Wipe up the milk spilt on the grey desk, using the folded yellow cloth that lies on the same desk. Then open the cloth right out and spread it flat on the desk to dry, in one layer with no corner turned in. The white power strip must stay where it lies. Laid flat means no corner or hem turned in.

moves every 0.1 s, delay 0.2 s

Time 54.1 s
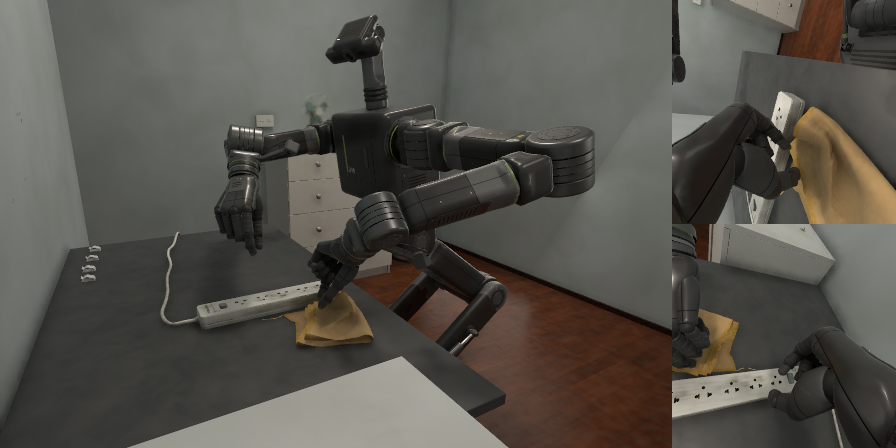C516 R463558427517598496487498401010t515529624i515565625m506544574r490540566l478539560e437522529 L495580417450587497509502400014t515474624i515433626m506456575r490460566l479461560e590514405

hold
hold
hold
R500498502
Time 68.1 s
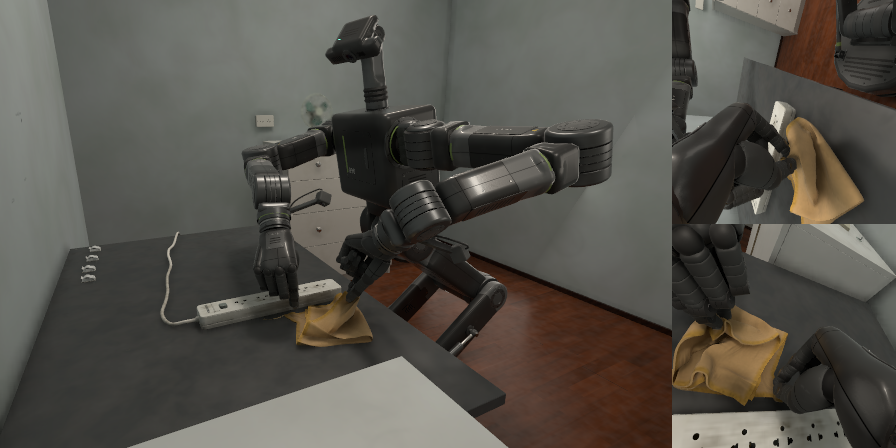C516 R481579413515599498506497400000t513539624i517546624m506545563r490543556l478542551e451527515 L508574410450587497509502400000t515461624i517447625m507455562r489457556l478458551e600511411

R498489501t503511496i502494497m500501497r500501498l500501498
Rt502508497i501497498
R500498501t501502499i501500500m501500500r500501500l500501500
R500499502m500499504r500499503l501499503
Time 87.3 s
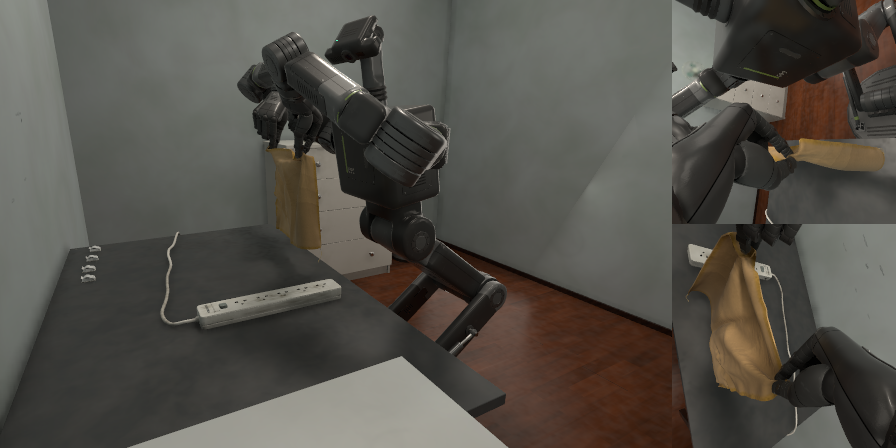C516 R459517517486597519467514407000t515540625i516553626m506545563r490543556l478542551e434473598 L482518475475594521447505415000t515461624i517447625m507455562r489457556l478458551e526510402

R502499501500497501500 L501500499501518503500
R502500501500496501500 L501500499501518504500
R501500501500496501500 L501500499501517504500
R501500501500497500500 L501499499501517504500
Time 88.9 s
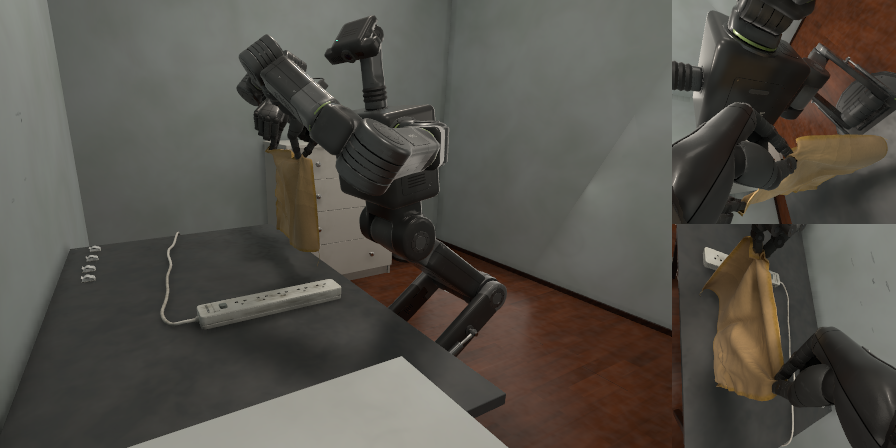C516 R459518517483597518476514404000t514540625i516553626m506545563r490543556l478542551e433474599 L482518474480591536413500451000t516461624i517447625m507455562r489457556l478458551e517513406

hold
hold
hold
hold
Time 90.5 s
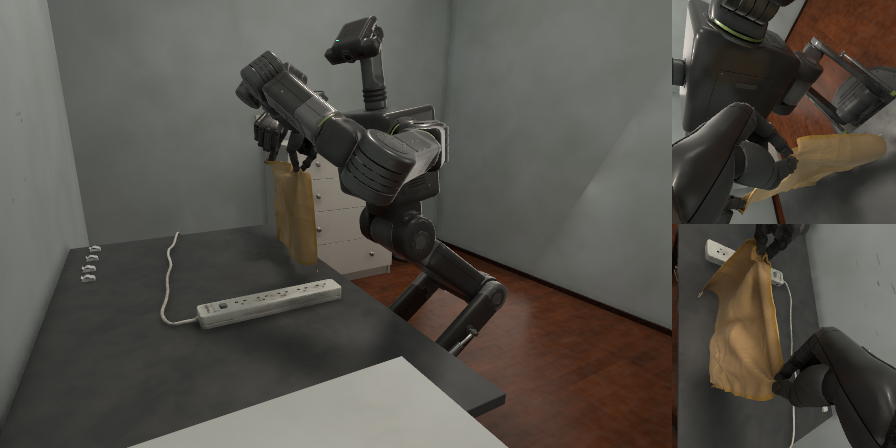C516 R457530516478596516480512403000t514540625i516553626m506545563r490543556l478542551e431479599 L479531473475591534415496448000t516461624i517447625m507455562r489457556l478458551e520519404

R478525493498496504500 L476524490498498503500
R477523492499496504500 L475523490498498503500
R477523492499497504500 L475522491498498503500
R478523491498497504500 L475522491498498503500
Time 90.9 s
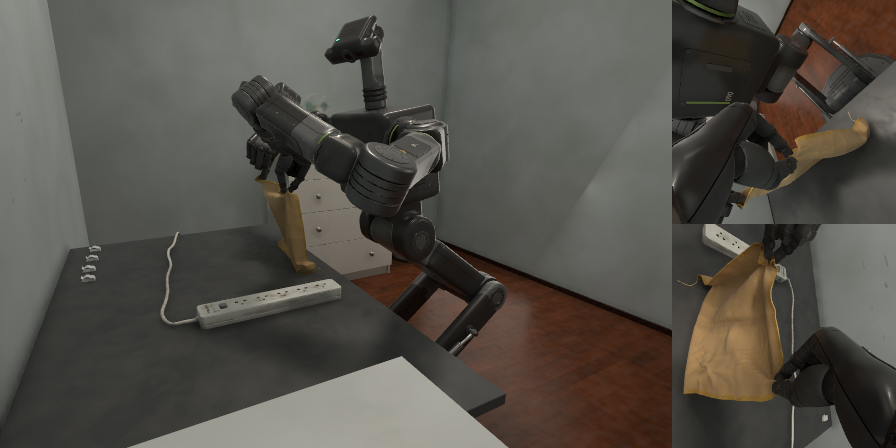C516 R450540513473595513484509402000t514540625i516553626m506545563r490543556l478542551e427487600 L471540470471590532416492446000t516461624i517447625m507455562r489457556l478458551e519523405

R477523491498497504500 L475522490498498503500
R477522491498496504500 L475522490498498503500
R477522491498496504500e497515502 L475523490498498503500
R477523492499497504500 L475523490498497503500
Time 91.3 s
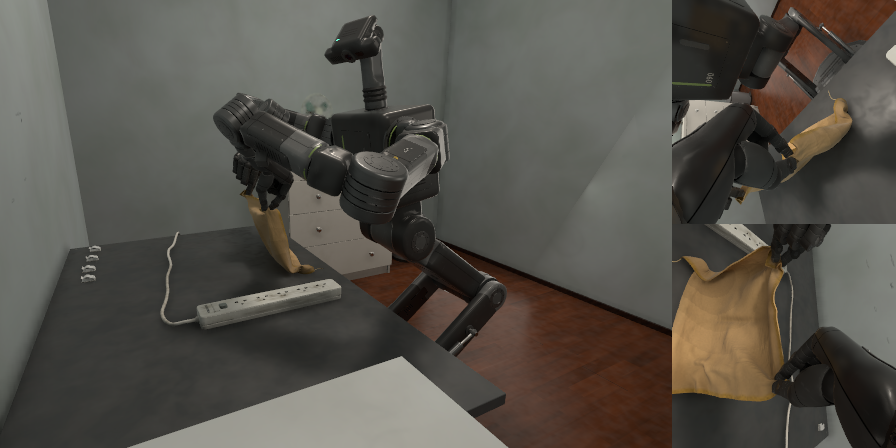C516 R440549509468594510488507401000t514541625i516553626m506545563r490543556l478542551e425495600 L460549466467590529418488444000t516461624i517447625m507455562r489457556l478458551e516527407

R477523491499497504500 L475522490498497504500
R477523491498497504500 L475522490498498504500
R478523491498496504500 L476522490498498503500
R477523492498496504500 L475522490498498503500
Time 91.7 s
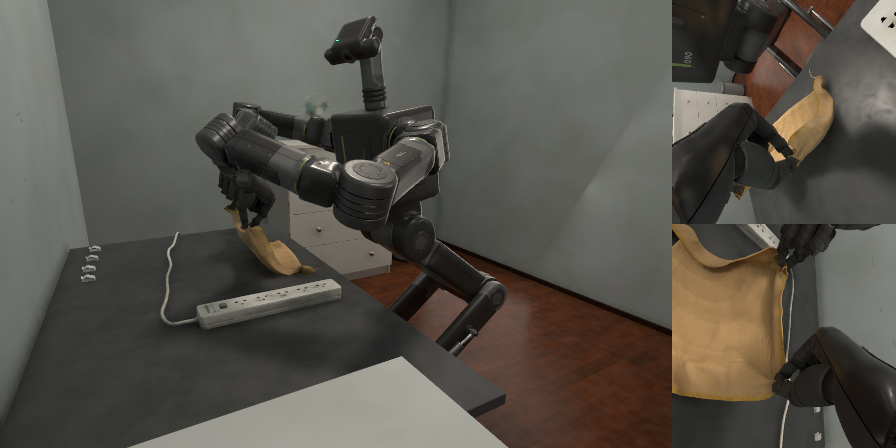C516 R430559506463592508492505400000t514541625i516553626m506545563r490543556l478542551e424501600 L449559462463589526420484442000t516461624i517447625m507455562r489457556l478458551e512530410

R477522491498496504500 L474521490498498503500
R476522491499497504500 L474522489498498503500
R475521490499497503500 L474521489498498503500
R475520490498497503500 L473519489498497503500
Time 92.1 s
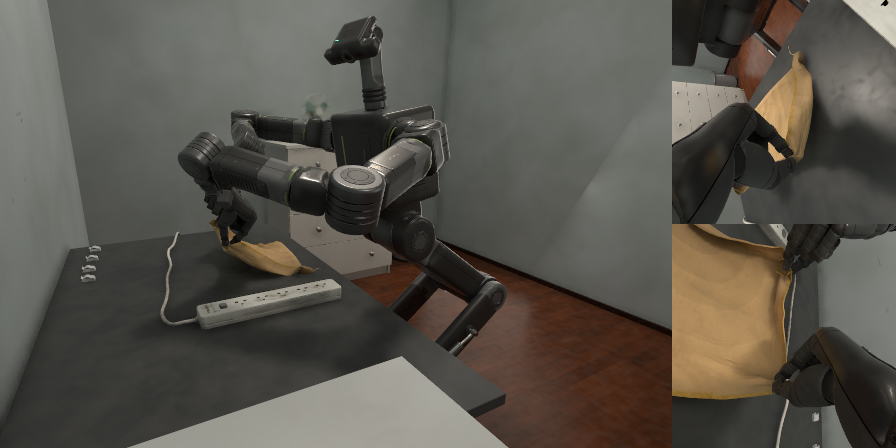C516 R419569502457590503498503400000t514541625i516553626m506545563r490543556l478542551e423507599 L437569457459588523423479440000t516461624i517447625m507455562r489457556l478458551e508533414

R475519490498496504500 L472518490498498503500
R474518490498496504500 L472518489498498503500
R474517490498497504500e498506491 L473517489498498504500
R479514492499498503500e498500490 L478513490498498503500
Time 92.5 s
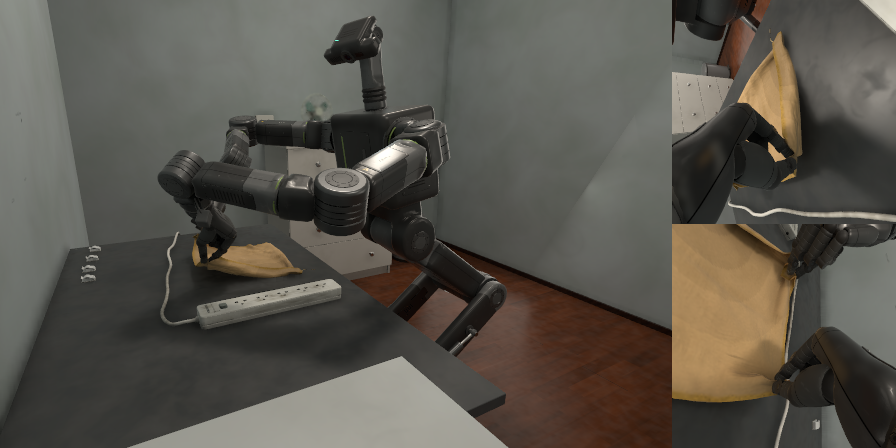C516 R410576498454589500502501400000t514541625i516553626m506545563r490543556l478542551e422512597 L427576454456587520425476439000t516461624i517447625m507455562r489457556l478458551e501534419

R485509494499498503500e498495490 L484509493
R492504497e499495493 L492504496499499502500
Re500498497 L497501499
hold
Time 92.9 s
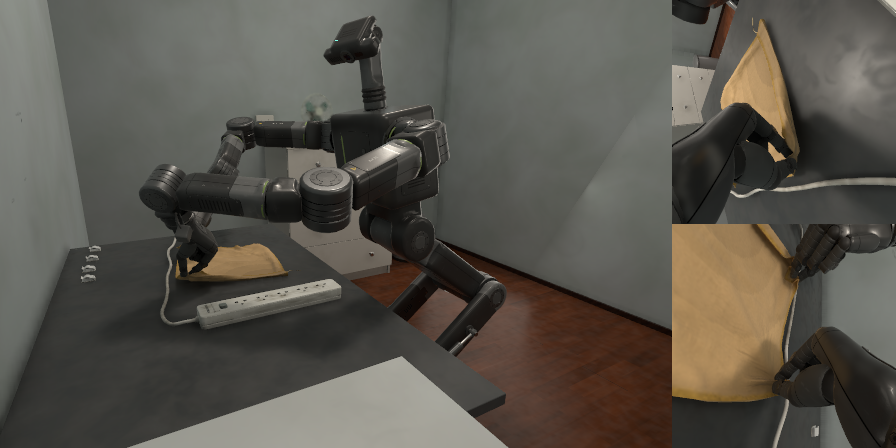C516 R401582495450587497505500400000t514541625i516553626m506545563r490543556l478542551e421511594 L418582450453586518427473438000t516461624i517447625m507455562r489457556l478458551e497534423

hold
R501499500
hold
hold
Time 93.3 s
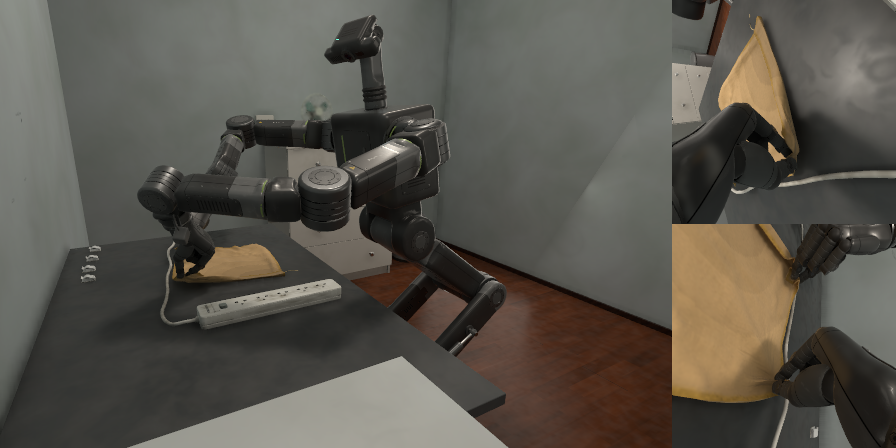C516 R401582495450586497505500400000t514541625i516553626m506545563r490543556l478542551e421511594 L418582450451586517427471437000t516461624i517447625m507455562r489457556l478458551e497534423

R501498499
R502498498 L501499499
L501499499
R501499500
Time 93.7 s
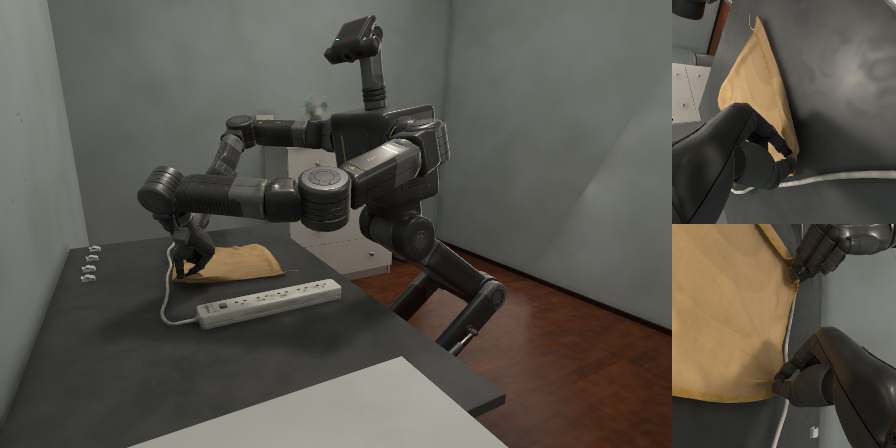C516 R401582495450586497505499400000t514541625i516553626m506545563r490543556l478542551e421511593 L418582450451586517427471437000t516461624i517447625m507455562r489457556l478458551e497534423

hold
hold
R506491502501501499500 L507491502499504500500
R512482504503503498500 L514482505498508500500
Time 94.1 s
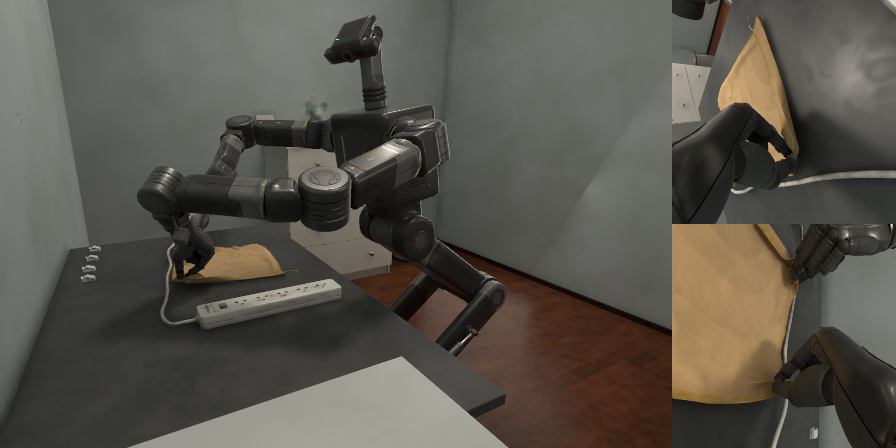C516 R401582495450586497505499400000t514541625i516553626m506545563r490543556l478542551e421511593 L418582450452586517427471437000t516461624i517447625m507455562r489457556l478458551e497534423

R518471506504506496500 L521471508497513501500
R522466507505507495500 L525465509497516501500
R523462508506508495500 L527461510497518500500
R524462508506508495500 L527461510497518500500
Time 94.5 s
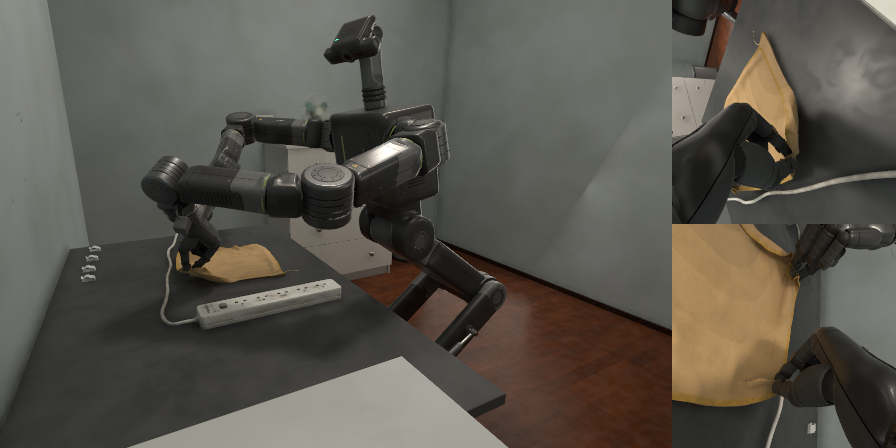C516 R407573497454589504499504400000t514541625i516553626m506545563r490543556l478542551e422504593 L425573452454586521419469450000t516461624i517447625m507455562r489457556l478458551e500530420

R524462508506508495500 L526461511496518501500e505473490
R524462508506508495500 L526461510496518501500e507461489
R524462509506508494500 L528461511496518500500e508453491
R524462509506508494500 L528462511497518500500e508454494
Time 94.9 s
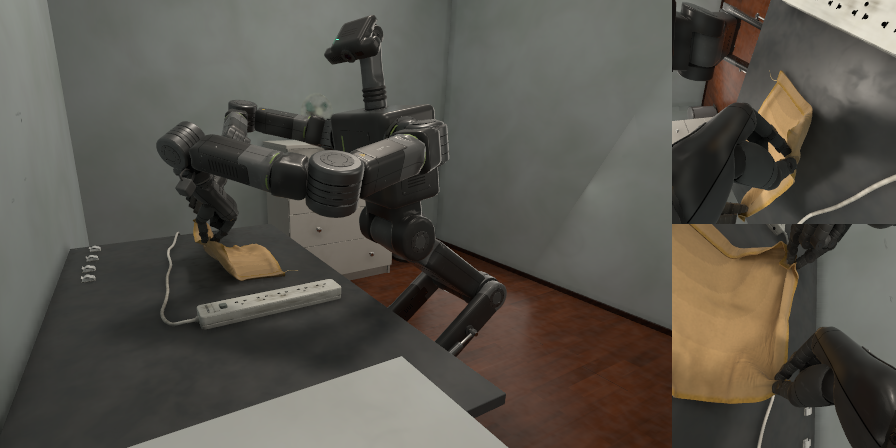C516 R417558500461591516488512401000t514541625i516553626m506545563r490543556l478542551e423494592 L435558456459587528410465474000t516461624i517447625m507455562r489457556l478458551e502519415

R526464510506508494500 L529465512497518500500e509461496
R527467511506508495500 L530467512496518500500e509464498
R529468512505506494500 L531469513496518500500e510463500
R531471514503503493500 L533472514496518500500e513463500
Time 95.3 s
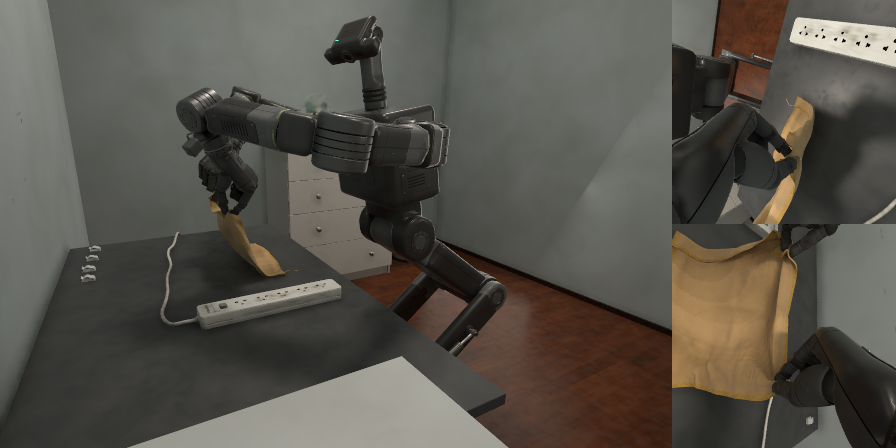C516 R427544504471592526479521404000t514541625i516553626m506545563r490543556l478542551e426484591 L447544461465588533407464498000t516461624i517447625m507455562r489457556l478458551e506503413

R533473515501500492500 L535474516497519500500e514464501
R534476517499499491500 L537477517497519500500e512472501
R536479518499498491500 L538480518496518500500e514473502
R537482518499497491500e507494517 L539482519496518501500e512476501
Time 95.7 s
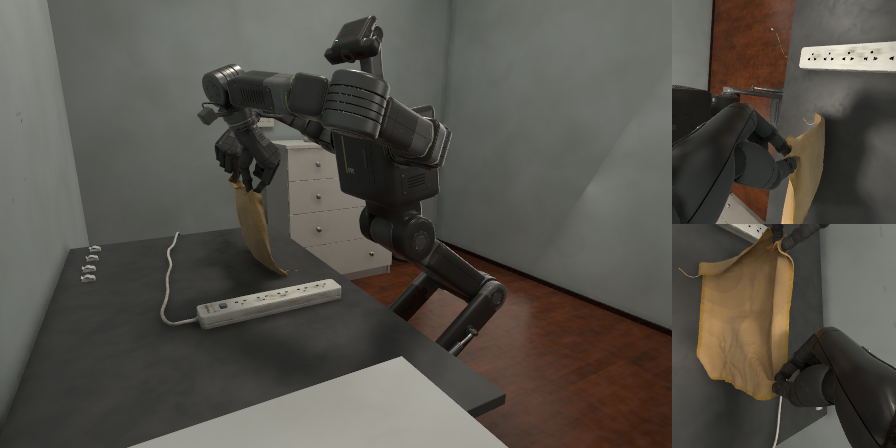C516 R440534510481594528480524405000t514541625i516553626m506545563r490543556l478542551e430479594 L461534466474589536410464523000t516461624i517447625m507455562r489457556l478458551e512489413

R537484519499497491500 L540484519496518501500e511480503
R537483518498497490500 L540483519497518500500e509483503
R537484519498497490500 L541484519497518500500e508484504
R536485518498497491500 L539484519497517500500e511475508
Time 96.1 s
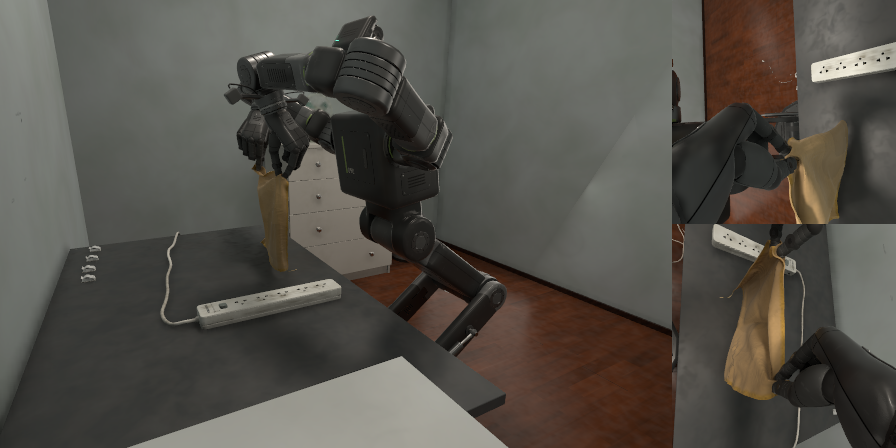C516 R453528516490596526486524404000t514541625i516553626m506545563r490543556l478542551e432477601 L475528473480591537418464544000t516461624i517447625m507455562r489457556l478458551e517480414

R530488515499497493500 L533488515497514500500e510477509
R523490510499498495500 L524490511498511500500
R513494506500499496500 L514495506
hold
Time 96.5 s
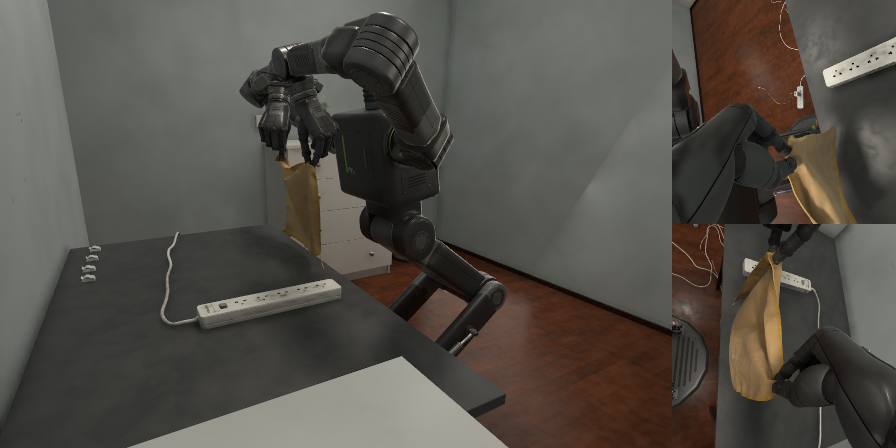C516 R467523522499597523492523403000t514541625i516553626m506545563r490543556l478542551e435476606 L490523479487592536429466562000t516461624i517447625m507455562r489457556l478458551e521472416

L501499500500500500500
L500499500
hold
hold
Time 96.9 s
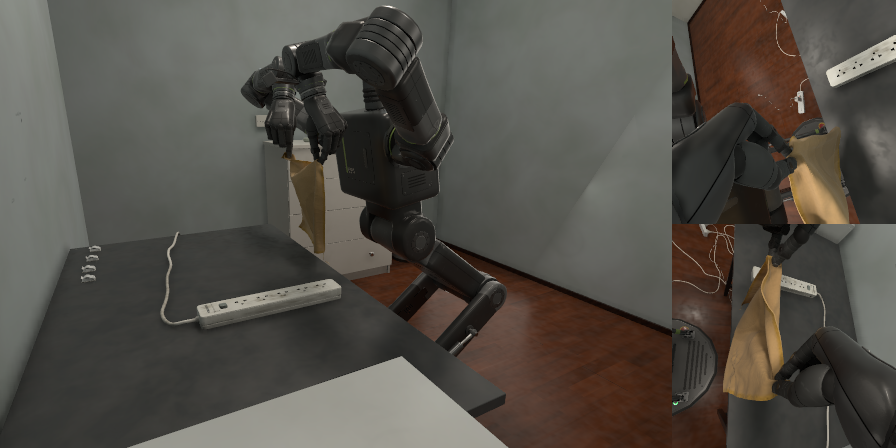C516 R469522523502597523493523403000t514541625i516553626m506545563r490543556l478542551e435476606 L492522480489593536432466565000t516461624i517447625m507455562r489457556l478458551e521472416

hold
hold
hold
hold
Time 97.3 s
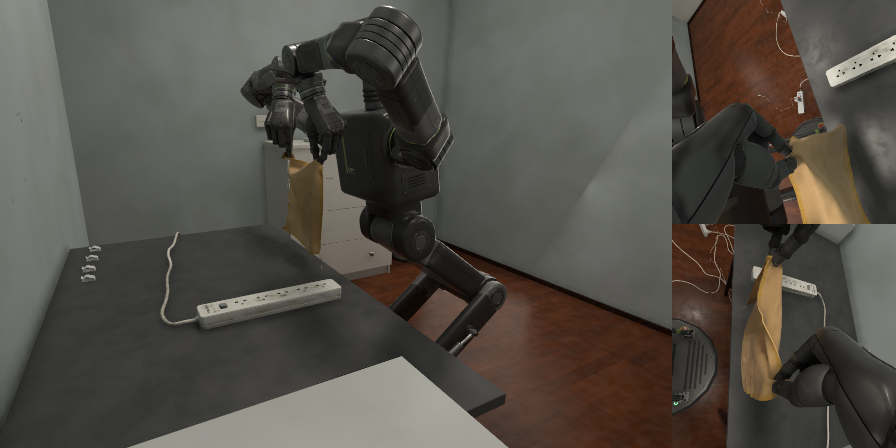C516 R469522523502597523493523403000t514541625i516553626m506545563r490543556l478542551e435476606 L492522480489593536432466565000t516461624i517447625m507455562r489457556l478458551e521472416

hold
hold
hold
hold
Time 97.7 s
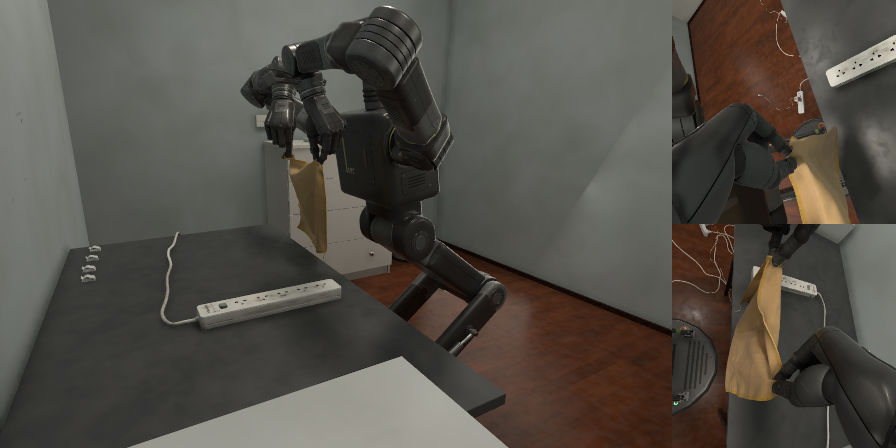C516 R469522523502597523493523403000t514541625i516553626m506545563r490543556l478542551e435476606 L492522480489593536432466565000t516461624i517447625m507455562r489457556l478458551e521472416

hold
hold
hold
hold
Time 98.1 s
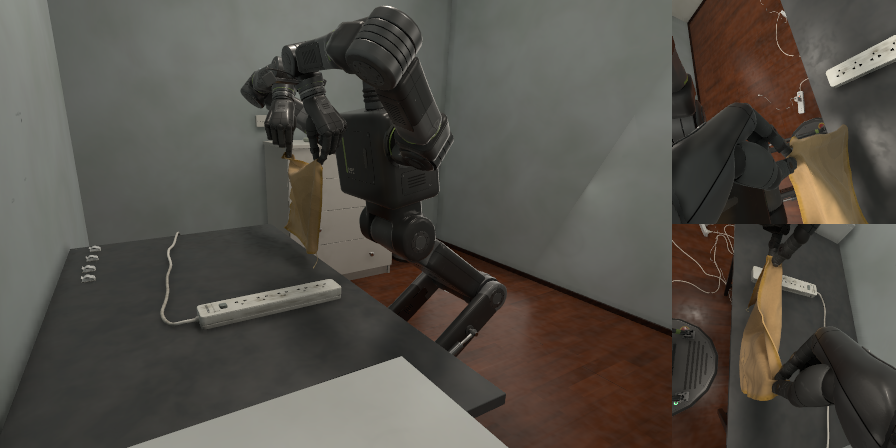C516 R469522523502597523493523403000t514541625i516553626m506545563r490543556l478542551e435476606 L492522480489593536432466565000t516461624i517447625m507455562r489457556l478458551e521472416

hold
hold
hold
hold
